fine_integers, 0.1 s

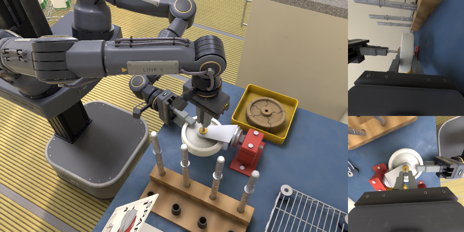R 643 -104 143, 1 0 -100, -97 24 -1, 12. L 598 -89 70, 95 -31 -1, -1 0 -100, 32. Base. Camera 803 -538 778, -30 52 -80, 89 46 -3
64279,-10394,14282,-19286,24760,-100,1171,59762,-8892,7012,-10513,14401,-14297,3183,0,0,0

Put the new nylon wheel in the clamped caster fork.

64302,-10423,12735,-19300,24806,-56,0,59776,-8874,7078,-10488,14345,-14323,5311,8,10,-5
